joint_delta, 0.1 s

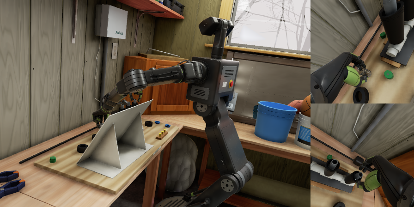R joints 78 10 -89 87 43 -74 71, 536 63 190, 0 -1 -100, 98 20 0, 35, tips 15 22 124, 24 72 126, 6 72 126, -10 40 66, -22 39 60. L joints 66 73 -98 94 60 -24 28, 481 396 68, 0 0 -100, -98 20 0, 22, tips 15 -29 124, 24 -66 125, 6 -65 125, -10 -41 60, -22 -41 54. Torso joints 456. Base. Camera -572 1315 584, 58 -78 -24, -78 -62 12

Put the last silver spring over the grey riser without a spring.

R523539524551527471488499t500500500i500500500m500500500r500500500l501501499 L529527523552503439517485t501496500i500502499m500503499r500500500l500499499 B500500500
